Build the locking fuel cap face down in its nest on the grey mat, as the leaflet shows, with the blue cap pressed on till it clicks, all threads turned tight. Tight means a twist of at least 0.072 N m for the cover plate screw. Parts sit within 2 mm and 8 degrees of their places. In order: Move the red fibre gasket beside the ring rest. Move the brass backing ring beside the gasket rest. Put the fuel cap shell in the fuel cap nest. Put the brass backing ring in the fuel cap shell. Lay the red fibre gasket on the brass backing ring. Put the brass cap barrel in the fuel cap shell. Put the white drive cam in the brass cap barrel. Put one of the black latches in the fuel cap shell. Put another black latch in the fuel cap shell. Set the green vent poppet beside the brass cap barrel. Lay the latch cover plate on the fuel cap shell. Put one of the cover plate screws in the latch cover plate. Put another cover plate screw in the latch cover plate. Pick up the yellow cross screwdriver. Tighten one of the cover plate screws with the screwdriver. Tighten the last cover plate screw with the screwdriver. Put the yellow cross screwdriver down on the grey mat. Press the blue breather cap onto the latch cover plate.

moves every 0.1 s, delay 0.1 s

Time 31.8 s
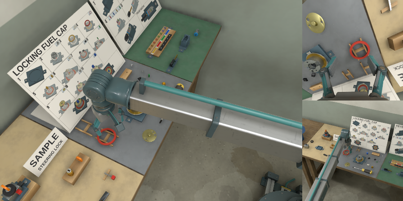C555 R465691358501600500422501437081e489635351

R496513494500497500500
R499508499
hold
R500502500
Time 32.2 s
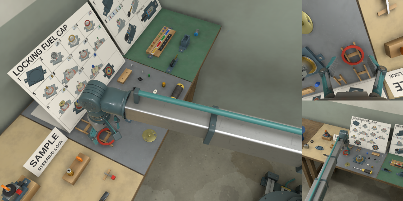C555 R462697355500600500425501433081e486640348

hold
hold
hold
R500508500
R500515500500500501500
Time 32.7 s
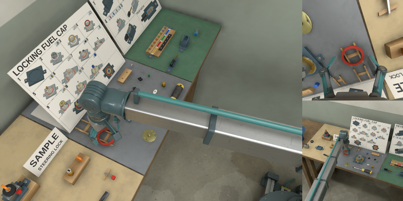C555 R462697355500600500426500433081e486640348

R500516500
hold
hold
hold
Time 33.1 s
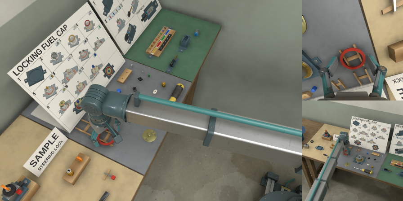C555 R462701355500600500426500433081e487644348

R500500500500500500480
hold
hold
hold
hold
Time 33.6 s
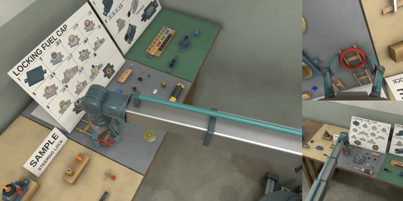C555 R463701355500600500426500433071e487644348

hold
hold
hold
R501488501
R503477504500501500500
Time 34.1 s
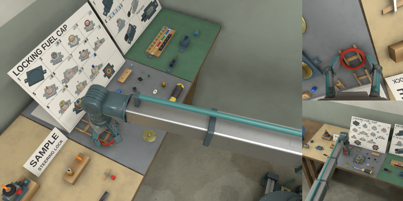C555 R462701355500600500426500433069e487644348

R512466516500503500500
R524463530500505500500
R536471546500506500500
R544481556500506500500
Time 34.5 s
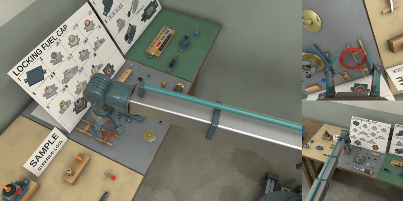C555 R466692360500600500423500436069e489637351

R548491561500506500500
R548496561500506500500
R542500553500505499500
R534504543500504499500
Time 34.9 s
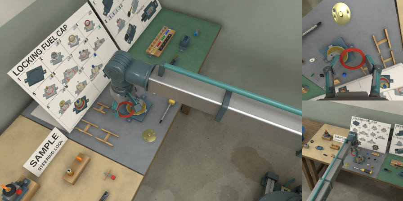C555 R481688378499600500419499441069e502632367

R522508528501503499500
R513510516
R505509507
R502507503500501500500
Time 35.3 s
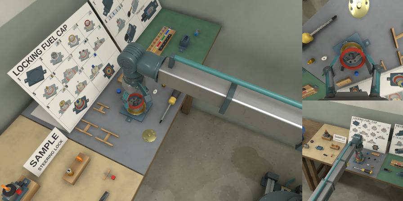C555 R488690387500600500418500443069e510634376

hold
hold
hold
hold
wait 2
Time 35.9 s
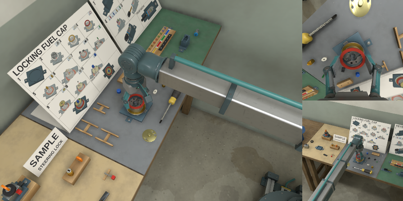C555 R488692388500600500417500444069e511636377

hold
R500504499
R500509499501500499500
R500513499
R500516499
R500517500
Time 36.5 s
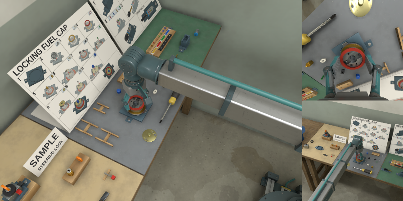C555 R488694388501600501417501444069e510637376

R500516500
R500512500
hold
hold
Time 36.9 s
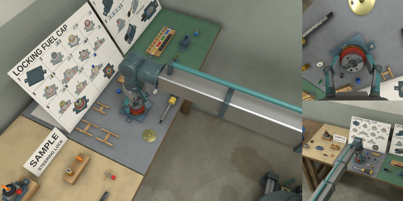C555 R488699388501600501417501444069e510642376

R500501500
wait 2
R500500500500500500510
R500500500500500500506
hold
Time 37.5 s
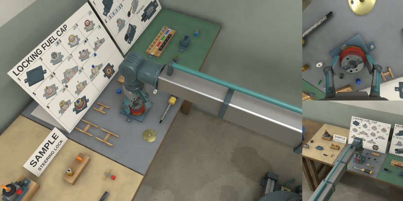C555 R488699388501600501417501444069e510642376

hold
hold
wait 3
R500489500
R502477502500497500500
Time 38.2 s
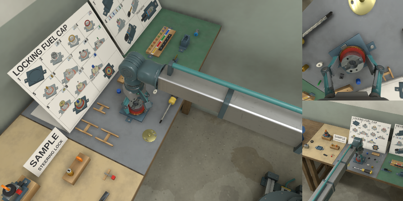C555 R488699388501600501417501444075e510642376

R512469512500484500500
R524469526500469500500
R539477540499457500500
R548487550499451500460
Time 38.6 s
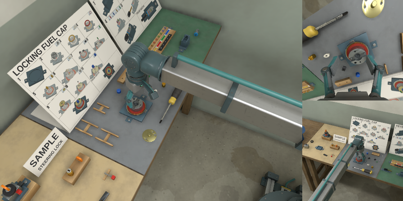C555 R492691392501600501429501430075e513636378

R554494555499449500460
R554498556500449500460
R548502549500454500500
R538506539500461500460
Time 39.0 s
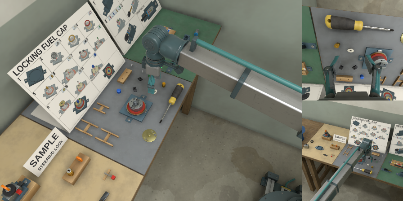C555 R508689409500600500475500403062e527633393

R524509525500471500460
R513510514500480500471
R505509506
R502507502500494499500
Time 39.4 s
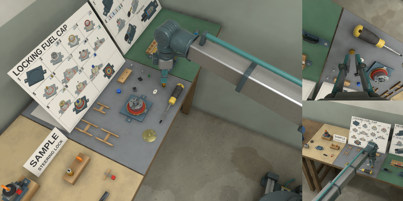C555 R516691417500600500506500400013e536635402

hold
hold
hold
hold
hold
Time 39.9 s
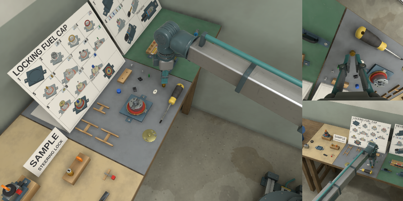C555 R516692417500600500510500401013e536636402

R500508500500502500500
R500515500500504499500
R500516500500504499500
hold
hold
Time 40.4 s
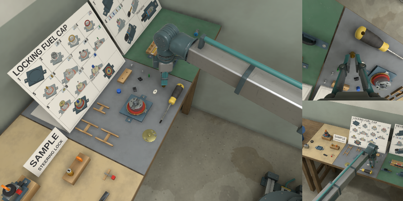C555 R516696417501600500507500400013e535639402

hold
hold
R500500500500500500487
hold
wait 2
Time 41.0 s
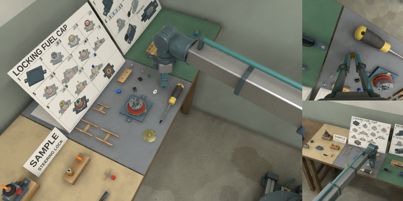C555 R516697417501600500506500400013e535640402

hold
hold
hold
hold
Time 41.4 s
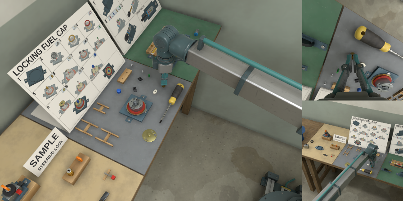C555 R516697417501600500506500400003e535640402

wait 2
R500488500500495500500
R497476497500487500500
R487464487500474500500
R475461474500462500500
R461469460500455500500
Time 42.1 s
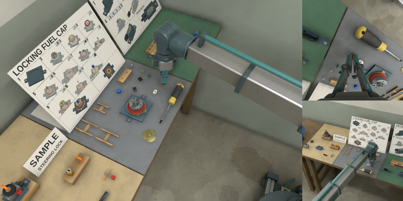C555 R515691416501600500517500401003e535635401

R452479450500454500500
R447488445500455500500
R446492445500457500500
R453497452500461500500
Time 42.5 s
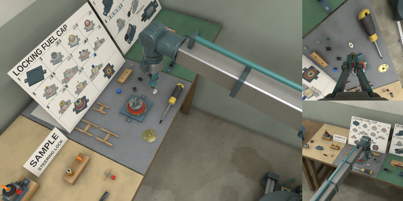C555 R502683403501600501561500421003e523628389

R462502461500467500500
R476507475500476501500
R487509486499484501500
R495508494499490501500
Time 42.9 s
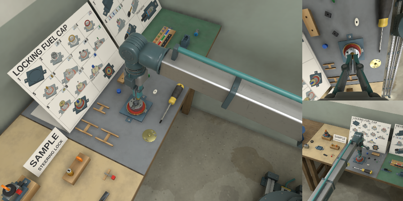C555 R489683389501600501586500449003e511628377

R498506498
R499504499500497500500
R500502500
hold
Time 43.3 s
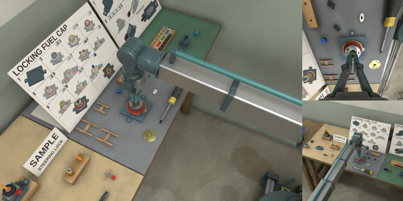C555 R488685388500600501590500457003e510630376

hold
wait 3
R500507500501501499500
R500514499503501498500
R500519499
